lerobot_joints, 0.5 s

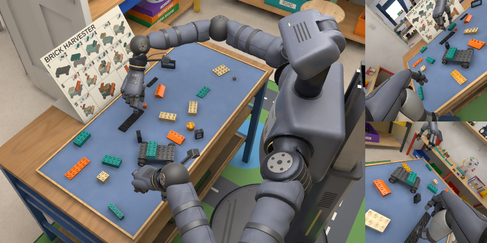R joints 82 33 -81 74 111 -69 -54, 590 -103 847, -1 0 -100, 2 100 0, 28, tips 15 17 125, 15 77 126, 6 44 74, -10 40 66, -22 39 59. L joints 62 79 -59 136 70 -64 34, 424 245 881, 0 -1 -100, -91 42 0, 76, tips 15 -1 124, 24 -92 125, 7 -93 125, -10 -40 66, -22 -39 59. Torso joints 566. Base. Camera 191 772 1859, 17 -63 -76, -97 -25 0
{"right_j1.pos": 81.5, "right_j2.pos": 33.4, "right_j3.pos": -80.8, "right_j4.pos": 73.9, "right_j5.pos": 111.4, "right_j6.pos": -69.1, "right_j7.pos": -53.7, "right_grip.pos": 30, "right_thumb_x.pos": 15.1, "right_thumb_y.pos": 16.9, "right_thumb_z.pos": 124.7, "right_index_x.pos": 15.2, "right_index_y.pos": 76.9, "right_index_z.pos": 125.6, "right_middle_x.pos": 5.9, "right_middle_y.pos": 43.7, "right_middle_z.pos": 74.2, "right_ring_x.pos": -9.7, "right_ring_y.pos": 40.5, "right_ring_z.pos": 66.2, "right_little_x.pos": -21.5, "right_little_y.pos": 39.2, "right_little_z.pos": 59.2, "left_j1.pos": 62.3, "left_j2.pos": 79.3, "left_j3.pos": -59.1, "left_j4.pos": 135.9, "left_j5.pos": 69.7, "left_j6.pos": -64.1, "left_j7.pos": 34.0, "left_grip.pos": 79, "left_thumb_x.pos": 15.1, "left_thumb_y.pos": -1.3, "left_thumb_z.pos": 124.4, "left_index_x.pos": 23.5, "left_index_y.pos": -92.2, "left_index_z.pos": 125.2, "left_middle_x.pos": 6.6, "left_middle_y.pos": -92.5, "left_middle_z.pos": 125.3, "left_ring_x.pos": -9.9, "left_ring_y.pos": -40.3, "left_ring_z.pos": 65.8, "left_little_x.pos": -21.7, "left_little_y.pos": -39.4, "left_little_z.pos": 59.0, "t1.pos": 566.4, "forward.pos": 0.0, "left.pos": 0.0, "turn_left.pos": 0.0}

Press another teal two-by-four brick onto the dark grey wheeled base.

{"right_j1.pos": 81.5, "right_j2.pos": 33.6, "right_j3.pos": -79.1, "right_j4.pos": 52.9, "right_j5.pos": 114.2, "right_j6.pos": -74.6, "right_j7.pos": -67.0, "right_grip.pos": 30, "right_thumb_x.pos": 15.0, "right_thumb_y.pos": 16.9, "right_thumb_z.pos": 124.7, "right_index_x.pos": 15.1, "right_index_y.pos": 76.6, "right_index_z.pos": 125.6, "right_middle_x.pos": 5.7, "right_middle_y.pos": 43.8, "right_middle_z.pos": 74.1, "right_ring_x.pos": -9.7, "right_ring_y.pos": 40.5, "right_ring_z.pos": 66.3, "right_little_x.pos": -21.1, "right_little_y.pos": 39.4, "right_little_z.pos": 58.4, "left_j1.pos": 62.4, "left_j2.pos": 79.3, "left_j3.pos": -59.1, "left_j4.pos": 135.9, "left_j5.pos": 69.9, "left_j6.pos": -64.2, "left_j7.pos": 33.9, "left_grip.pos": 79, "left_thumb_x.pos": 15.2, "left_thumb_y.pos": -0.7, "left_thumb_z.pos": 124.3, "left_index_x.pos": 23.5, "left_index_y.pos": -92.2, "left_index_z.pos": 125.2, "left_middle_x.pos": 6.7, "left_middle_y.pos": -92.6, "left_middle_z.pos": 125.3, "left_ring_x.pos": -10.0, "left_ring_y.pos": -40.2, "left_ring_z.pos": 65.8, "left_little_x.pos": -21.4, "left_little_y.pos": -39.4, "left_little_z.pos": 58.8, "t1.pos": 565.8, "forward.pos": 0.0, "left.pos": 0.0, "turn_left.pos": 0.0}
